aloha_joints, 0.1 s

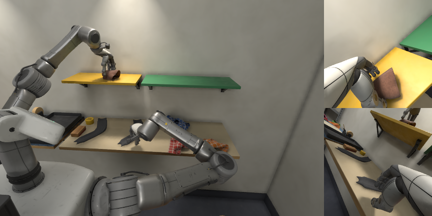R joints 45 72 -22 132 -117 65 -142, 523 -174 63, 30 16 -94, 82 46 34, 31, tips 15 27 134, 24 74 135, 6 75 135, -11 75 131. L joints 120 30 -59 32 -102 90 -159, 737 6 394, 4 -1 -100, -99 15 -4, 74, tips 11 -6 133, 24 -96 136, 6 -96 136, -12 -97 131. Torso joints 502. Base. Camera -238 -360 622, 91 4 -42, 5 -100 2
[2.096, 0.521, -1.032, 0.567, -1.781, 1.563, -2.778, 0.71, 0.011, -0.006, 0.133, 0.024, -0.096, 0.136, 0.006, -0.096, 0.136, -0.012, -0.097, 0.131, 0.790, 1.259, -0.392, 2.306, -2.034, 1.127, -2.473, 0.30, 0.015, 0.027, 0.134, 0.024, 0.074, 0.135, 0.006, 0.075, 0.135, -0.011, 0.075, 0.131, 0.502, 0.000, 0.000, 0.000]

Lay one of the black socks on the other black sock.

[2.108, 0.548, -1.031, 0.614, -1.790, 1.542, -2.753, 0.72, 0.011, -0.005, 0.134, 0.025, -0.095, 0.136, 0.006, -0.096, 0.136, -0.012, -0.097, 0.131, 0.790, 1.259, -0.392, 2.305, -2.034, 1.127, -2.473, 0.30, 0.014, 0.027, 0.134, 0.024, 0.074, 0.135, 0.006, 0.075, 0.135, -0.011, 0.075, 0.131, 0.502, 0.000, 0.000, 0.000]
